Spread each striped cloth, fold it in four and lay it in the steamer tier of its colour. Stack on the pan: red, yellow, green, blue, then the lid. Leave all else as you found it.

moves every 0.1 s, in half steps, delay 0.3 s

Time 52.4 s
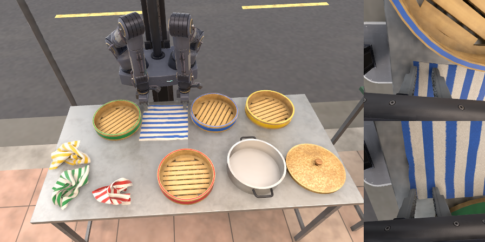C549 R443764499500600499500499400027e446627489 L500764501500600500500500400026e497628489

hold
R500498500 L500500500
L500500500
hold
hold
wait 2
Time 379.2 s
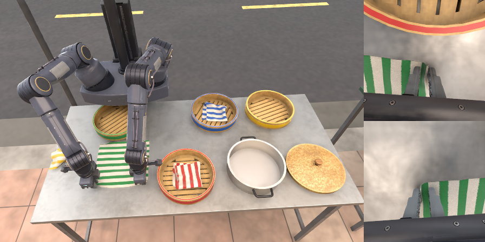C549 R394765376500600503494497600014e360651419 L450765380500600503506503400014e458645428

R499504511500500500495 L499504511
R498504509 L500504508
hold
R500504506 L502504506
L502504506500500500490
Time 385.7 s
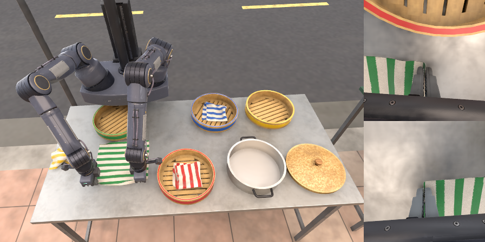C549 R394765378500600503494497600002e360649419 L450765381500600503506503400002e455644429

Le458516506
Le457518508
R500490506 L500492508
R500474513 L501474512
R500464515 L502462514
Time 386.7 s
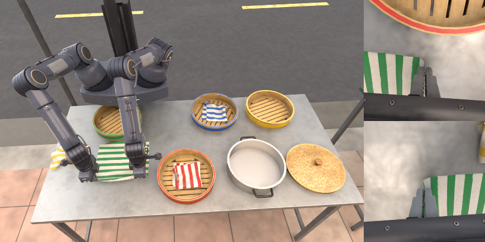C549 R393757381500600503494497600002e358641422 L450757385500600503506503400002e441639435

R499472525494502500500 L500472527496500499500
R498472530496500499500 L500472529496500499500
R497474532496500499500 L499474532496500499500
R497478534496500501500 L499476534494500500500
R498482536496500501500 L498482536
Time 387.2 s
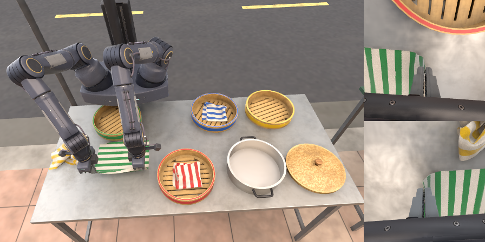C549 R393749387500600500494500600002e356632427 L450749391500600500506500400002e440629441

R500488537496500499500 L498488536496500499500
R499494540494500500500 L499494540492500500500
R500496542489500499500 L500496542489500499500
R498498542487500500500 L500498542489500499500
R496498545488500501500 L497500547489500499500
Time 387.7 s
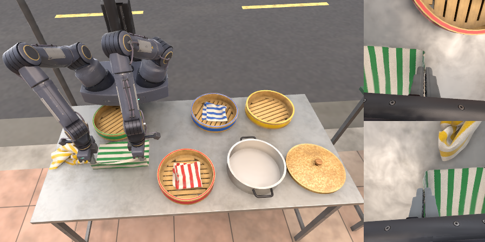C549 R392745397500600496494504600002e357623432 L449744400500600495506495400002e440620447

R498500544490500501500 L498500544489500499500
R500500542489500499500e570470526 L500498542489500499500
R499502540491500498500e596474528 L499502538489500499500
R500506537492500500500e620484532 L498506536492500500500
R500514535492500500500 L499512534492500500500
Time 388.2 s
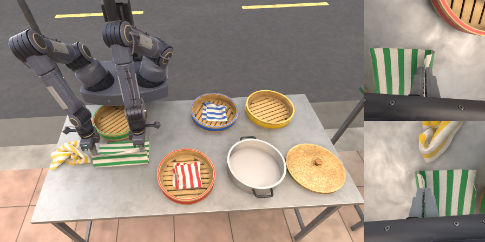C549 R392745408501599485494515599002e370614438 L448744412501599485506485401002e442614452

R499518534494500500500e642524536 L501518531492500500500
R498520528492500500500e619536530 L498522530492500500500
R497524526492500500500e600546521 L498526530494500500500
R497524524492500500500e579548515 L498526528494500500500
R497524526492500500500e568550513 L497526526492500500500
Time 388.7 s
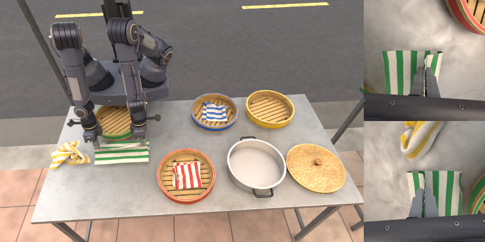C549 R392748418502597478494523597002e406616448 L448748421501597477506477403002e448614449

R497524526494500500500 L499524525494500500500e522530469
R498524523 L499524525e517530472
R498526523498500501500 L498524523498500501500
R498526523 L498526523
R498526521 L498526521498500501500e519538472
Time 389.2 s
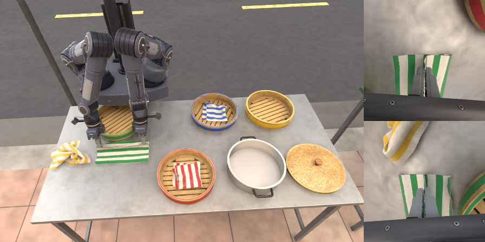C549 R391755424501596471494529595002e424629451 L448755428502596471506471404002e453622441

R497526520 L497526520498500499500e527542471
R498518513 L500518513e521530479
R500506506498500499500
hold
R499498502500500500500
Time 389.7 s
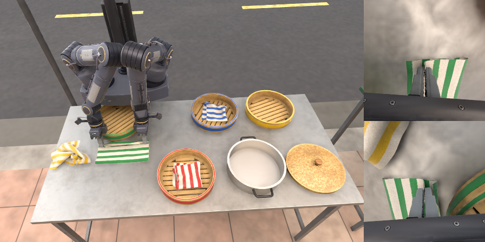C549 R391762429501595470494530595002e431640452 L447762433502595470506470405002e458631434

hold
hold
hold
hold
R500500506500500500514 L500498506498500501514
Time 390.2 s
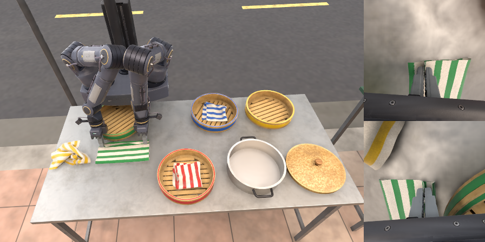C549 R391762430502595470494530595002e431640452 L447762433502595470505470405002e458631434

R499500511 L500498513
R500500515 L500500515
R499500517 L499500517e510510493
R500498521 L497500520e516510491
R500498521 L499498519e515508494
R498492515 L500490515e509496502
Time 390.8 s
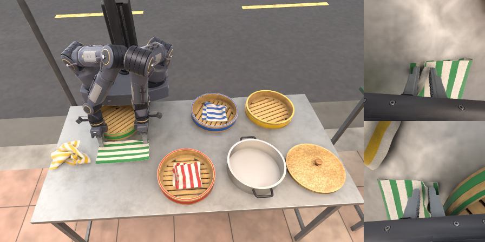C549 R391762432502595470495530595016e433641453 L447762436502595469506469405016e460633433

R498484507 L500482508
R499474502500500500503 L499474502
R501470502500500500504 L498470501500500500504
R500470500 L498470499
R499470496 L499470496500500500506
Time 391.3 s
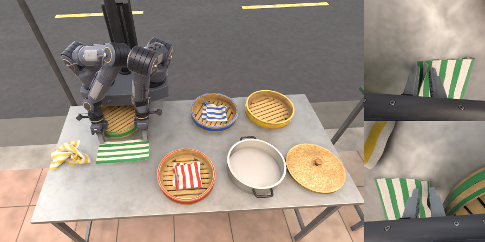C549 R390759435501595470495530595016e433638456 L447759439502595469506469405016e462630434

R499470490 L500470492
R500470485498500501504e477460507 L500470487500500500504
R501468481e473458506 L501468483
R501468481e466456504 L501468481
R499482488e475474501 L500482487
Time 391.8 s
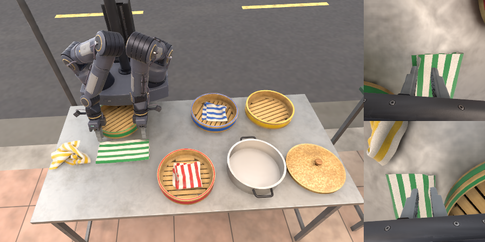C549 R391751433501595469494531595024e427627458 L447751437501595469506469405024e462620440

R499494496e492492500
hold
L501498502
hold
hold
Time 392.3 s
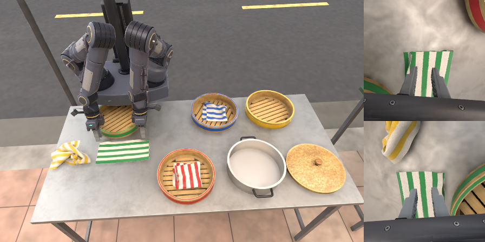C549 R391747430501595469494531595024e422620458 L447747434501595469506469405024e462615445

hold
R499500502
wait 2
R490492495503514497500 L499500498501514498500
R481486485505528494503 L498498494505528494503
R477484479505532494500 L498498492505534494500
R476482482507532496504 L498498494505534494505
R478482481507534496500 L501498496507534494500
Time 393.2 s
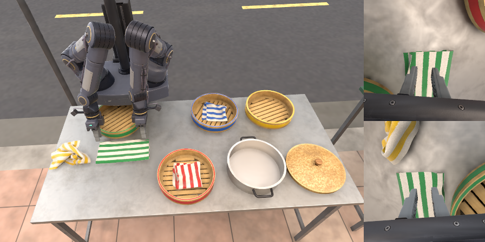C549 R389746429501596471502529596024e416617455 L448747433501595470498470405024e461614446

R478482481505534494500 L498498494507534496500
R478482481505532494500 L500498494505534496500
R478482481505532496500 L501498496505534494504
R478482481505532496500 L501498496505532494500
R479482483505532494504 L501500496507532494500
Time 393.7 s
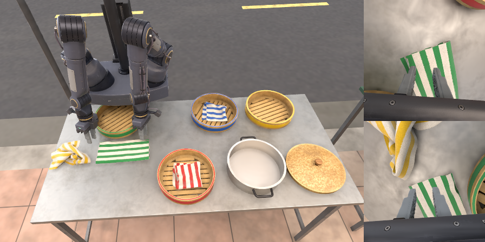C549 R383742423497597476533523591028e394607450 L447747431496597476466476409029e459612448

R479482483507532494500 L500500494507534494500
R478482481507532496505 L498498494505534494503
R478482481505532496500 L500498494505534496500
R480484483505530494500 L503498495505532496500
R480484483505530494500e465498502 L503498495505532494500
